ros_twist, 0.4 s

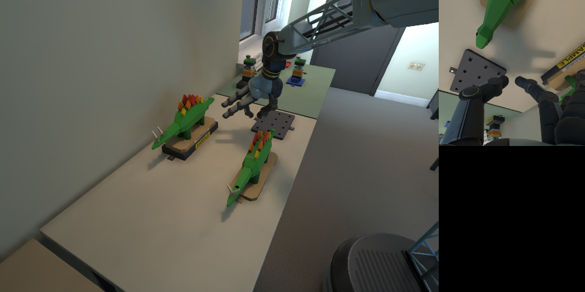R 750 -294 121, 14 -22 -96, 97 23 9, 12, tips 0 -19 175, 30 124 157, 0 17 178, -30 123 159. Base. Camera 808 509 569, 8 -79 -61, -99 -12 2

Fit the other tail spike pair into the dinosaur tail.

twist: {linear: {x: -0.083, y: -0.244, z: -0.026}, angular: {x: -0.01, y: 0.02, z: -0.78}}
gripper: {position: 0.012}
thumb: {thumb_x: 0.000, thumb_y: 0.000, thumb_z: 0.000}
index: {index_x: 0.000, index_y: 0.000, index_z: 0.000}
middle: {middle_x: 0.000, middle_y: 0.000, middle_z: 0.000}
ring: {ring_x: 0.000, ring_y: 0.000, ring_z: 0.000}
cmd_vel: {linear: {x: 0.000, y: 0.000}, angular: {z: 0.000}}
